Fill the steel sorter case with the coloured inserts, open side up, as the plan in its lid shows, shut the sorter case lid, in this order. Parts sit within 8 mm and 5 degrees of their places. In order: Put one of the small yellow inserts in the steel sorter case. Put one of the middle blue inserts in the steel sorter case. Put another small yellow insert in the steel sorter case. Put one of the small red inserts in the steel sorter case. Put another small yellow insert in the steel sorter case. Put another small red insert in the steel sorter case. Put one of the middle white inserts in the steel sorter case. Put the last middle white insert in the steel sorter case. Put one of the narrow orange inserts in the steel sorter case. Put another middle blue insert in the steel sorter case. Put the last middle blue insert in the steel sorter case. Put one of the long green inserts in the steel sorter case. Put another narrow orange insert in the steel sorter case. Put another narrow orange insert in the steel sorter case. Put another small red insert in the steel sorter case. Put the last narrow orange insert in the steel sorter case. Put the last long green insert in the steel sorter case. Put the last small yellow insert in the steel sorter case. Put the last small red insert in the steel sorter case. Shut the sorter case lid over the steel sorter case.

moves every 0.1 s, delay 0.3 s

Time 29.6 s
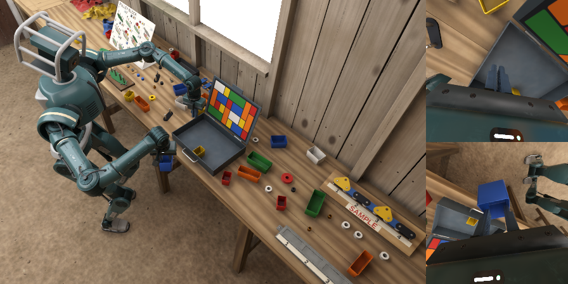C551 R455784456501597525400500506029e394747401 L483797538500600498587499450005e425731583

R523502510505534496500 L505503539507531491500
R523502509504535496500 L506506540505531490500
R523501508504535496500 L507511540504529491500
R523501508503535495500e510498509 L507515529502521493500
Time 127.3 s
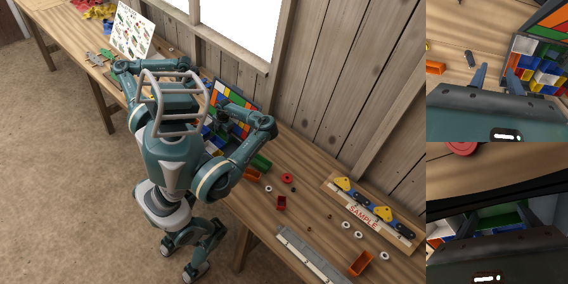C551 R519815516499600500567500426083e560734458 L472780550500600500567500426042e398735552

R500487500
R502474497499501500500 L501500498500499500465
R512466484499506500500 L505502488499499501500
R524466469500512501460e524471467 L510505476499500502500
R533476458500517502460e531477456 L518507460498500502500
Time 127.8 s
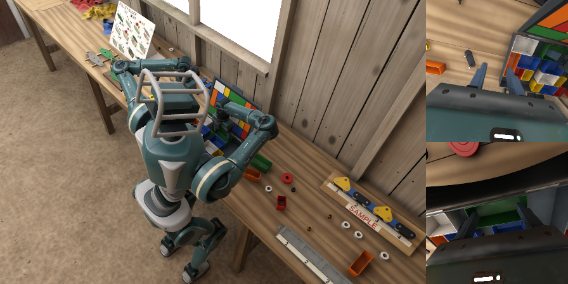C551 R519811515499600500567500425083e560733457 L472780550500600500567500426042e398735552

R537488452499520502460e532486450 L523509448497499503500
R539496449498522502460 L524511443496499504500
R539499448498525502460 L524512441496500504500
R539500448499527502460 L525511441495499505500e564484504
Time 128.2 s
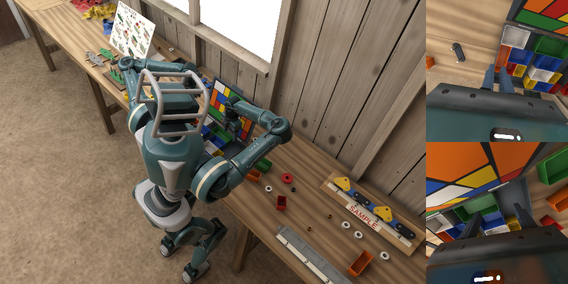C551 R530799501498600500550501414066e570723444 L478782537498600498568500427008e405732554

R539501449499527503464 L525511441494499505500e567486498
R539501450499528503500 L525510441495499504500e569493492
R539501450500529502500 L524510441495499504500e568498487
R539500449500530502500 L524512441495499504500e567500480
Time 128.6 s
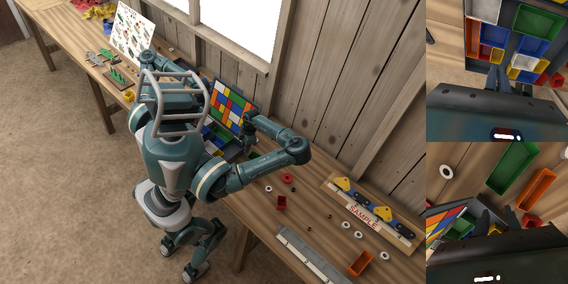C551 R547798478494600500514501401030e582721418 L490787511490599491569501428005e430725558

R539500449500531503500 L524514441495499504500e564504475
R539501451501532503500 L523518442495499504500e560510471
R539500451501532502500 L520522446496499503500e553515470
R539500451501532502500 L511525462497499502500e535516479
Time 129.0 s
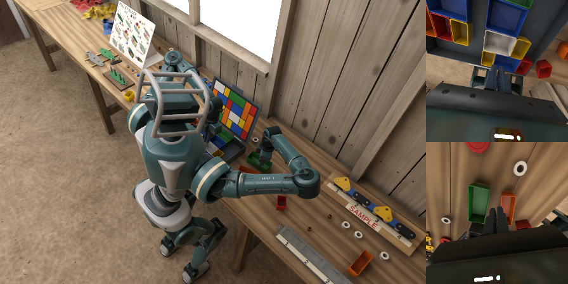C551 R565798456490599504469500405004e584724386 L500792485483597485570501428005e460723552

R540500451502532502500 L503523479
R541500451502533502500 L500514492
R542500450501533501500 L501504498499500499500
R542500451502532501500
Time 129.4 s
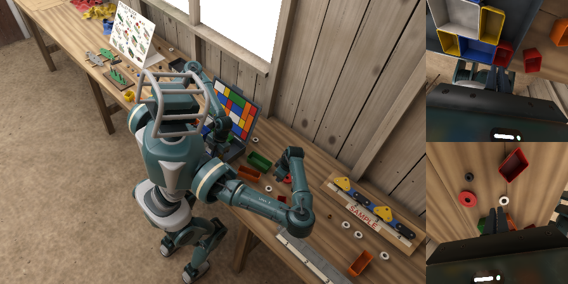C551 R582798434489599512428500431004e575735357 L507802466479596480570501429005e483728540

R542500451502532501500
R542500450502531500500 L500500500
R543500449502531500500
R543500449502530499500
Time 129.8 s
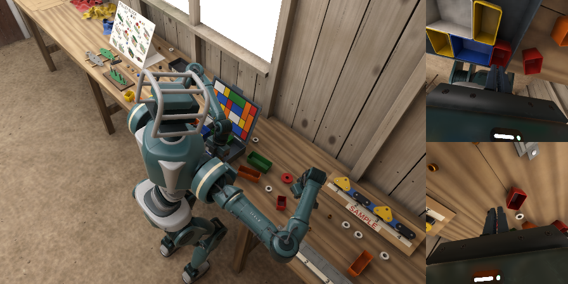C551 R600798413494598520403500474004e562748341 L507804464479596479571500429005e485731539

R543499450502529499500e493506496
R543499450502528499500e499504500
R543500449501527499500e503499502
R543500449501525498500e507494504
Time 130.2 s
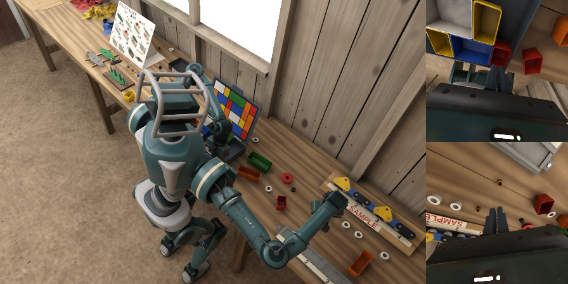C551 R618798390504597524402499520004e555753335 L507804464479596479571500429005e485731539

R543501450501523498500e513491508
R544505450501522498500e517487512
R540511454501519498500
R529516467500514498500
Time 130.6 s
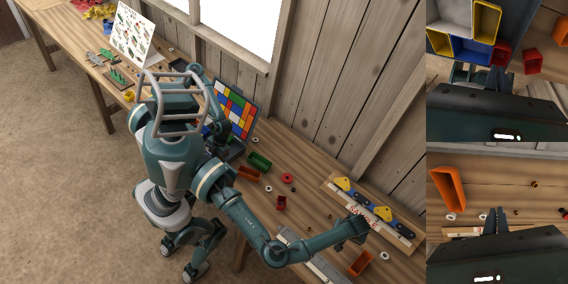C551 R637799368515596523418499557004e555753336 L507804464479596479571500429005e485731539

R517518482499508498500
R509511492499504499500
R504503498
hold
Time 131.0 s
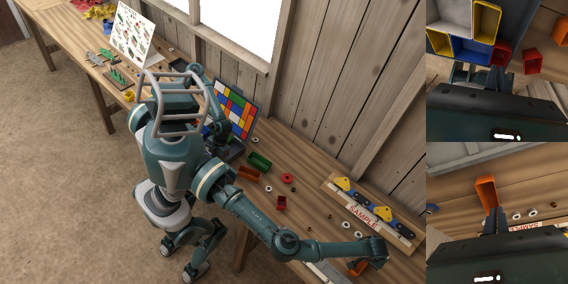C551 R650805350522596520435499576004e563748342 L507804464479596479571500429005e485731539

hold
R501507501 L503502503500502500500
R501514501 L506504505500504500500
R501517501 L505509503
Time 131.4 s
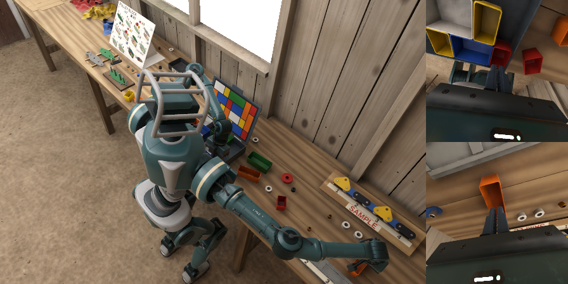C551 R652806349522596519436500577004e565746343 L507804464479596479571500429005e485731539

R500516500 L502513501500501500500
R500511500 L500514500
R500505500 L500514500
L500510500
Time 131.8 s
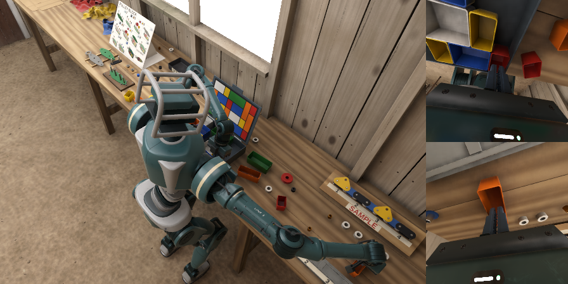C551 R652812349522596519436500577004e566746344 L509807466479596480568500427005e485732539

R500500500500500500512 L500505499500500500512
hold
hold
hold
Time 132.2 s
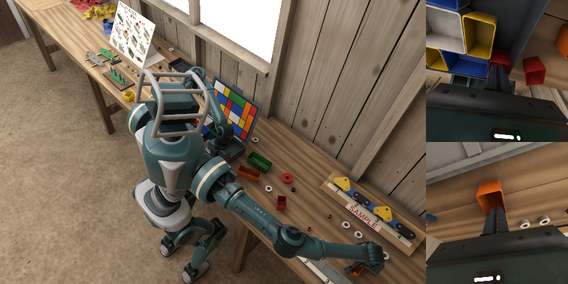C551 R652814349523596519436500577006e566746345 L508812466478596480568500426005e486736539

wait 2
L500488501
L500473502
L499455503
L499443504
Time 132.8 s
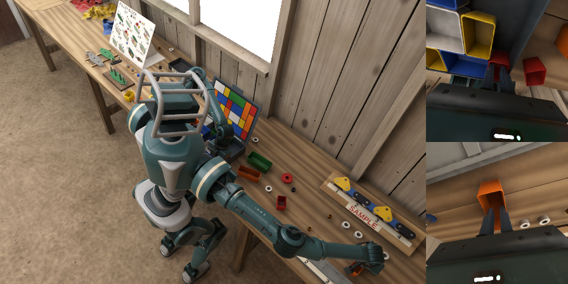C551 R652814349522596519436500577013e566746345 L508812466478596480568500426013e486736539

L500438505501500500500e485466502
L500437505501500499500e485466499
L501436504e486470498
L504437505501500500500e489473495
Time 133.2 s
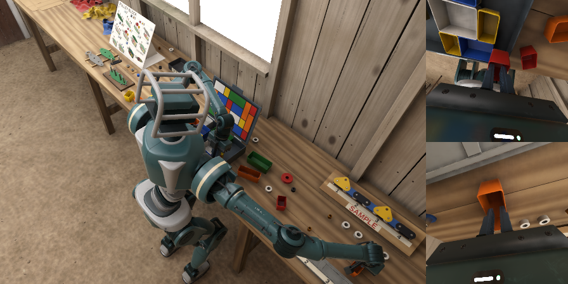C551 R652814349522596519436500577013e566746345 L508794467479596480568500426013e482727541

L512442505502500499500e495475490
L519455503502500498500e501481487
L522497499e511498490
L518539496e517517496
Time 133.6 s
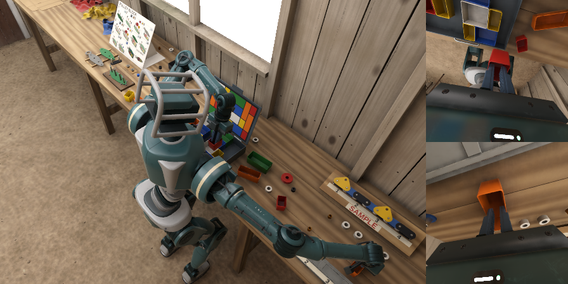C551 R652814349523596519436500577013e567746345 L509766469480596481568500427013e476713540

L501558495499500502500e513526504
L483559493498500503500e506526509
L477559492498500502500e505527509
L480558493498500501500e506527506
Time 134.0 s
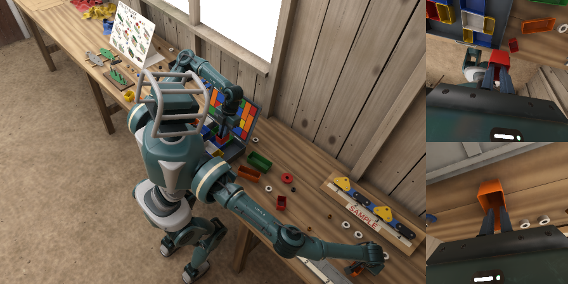C551 R652814349523596519436500577013e566746345 L517763469482597483568500427013e479712536

L488546496
L494531498
L498517499
hold
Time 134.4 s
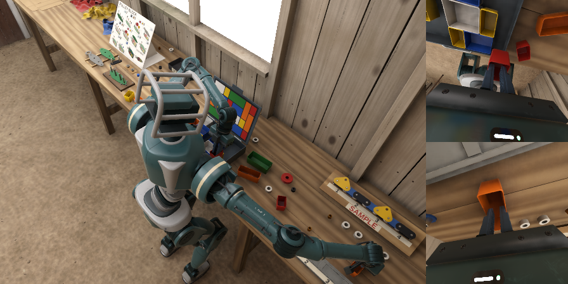C551 R652814349523596519436500577013e566746345 L509789466478596481568500426013e482724539

hold
hold
hold
L502501501
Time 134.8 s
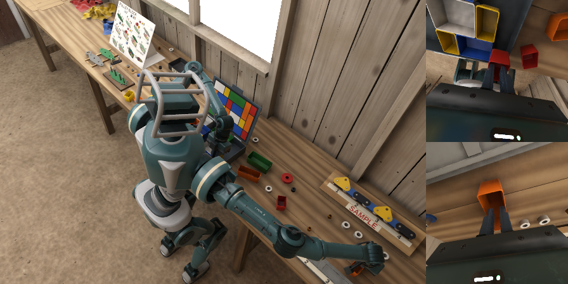C551 R652814349522596519436500577013e566746345 L508798465478596480568500426013e484728539

L504503502
L502506501
L500508500
L500509500
L500508500
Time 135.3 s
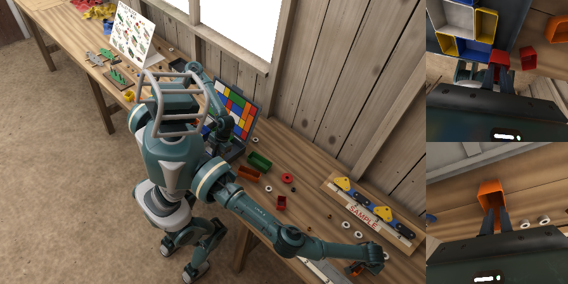C551 R652814349522596519436500577013e566746345 L509799466479596480568500427013e484729539

L500505500
hold
hold
hold
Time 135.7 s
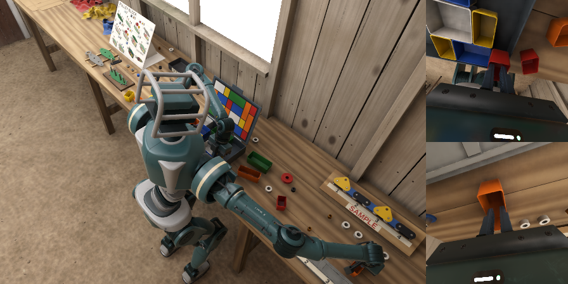C551 R652814349522596519436500577013e566746345 L509803466478596480568500426013e485731539

L500508499
L499515499
L499517499
L499516500
L500513500
